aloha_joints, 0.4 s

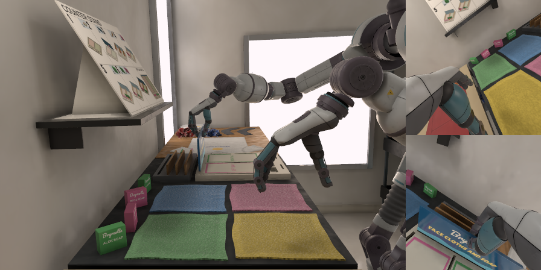R joints 70 43 -56 95 39 -70 44, 818 -219 174, 3 0 -100, 100 1 3, 3, tips 21 43 153, 28 66 155, 6 67 154. L joints 11 46 24 116 50 -83 3, 553 549 196, -1 1 -100, -100 0 1, 119, tips 21 14 152, 30 -130 154, 6 -130 154. Torso joints 527. Base. Camera 702 1246 434, 7 -98 -18, -100 -6 -4
[0.197, 0.807, 0.421, 2.020, 0.876, -1.455, 0.056, 1.00, 0.021, 0.014, 0.152, 0.030, -0.130, 0.154, 0.006, -0.130, 0.154, 1.221, 0.743, -0.979, 1.654, 0.679, -1.225, 0.769, 0.02, 0.021, 0.043, 0.153, 0.028, 0.066, 0.155, 0.006, 0.067, 0.154, 0.527, 0.000, 0.000, 0.000]

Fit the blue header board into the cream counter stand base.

[0.196, 0.807, 0.421, 2.020, 0.876, -1.455, 0.056, 1.00, 0.021, 0.014, 0.152, 0.030, -0.130, 0.154, 0.006, -0.130, 0.154, 1.211, 0.745, -0.980, 1.656, 0.664, -1.212, 0.775, 0.00, 0.027, 0.071, 0.142, 0.029, 0.045, 0.146, 0.007, 0.060, 0.150, 0.527, 0.000, 0.000, 0.000]
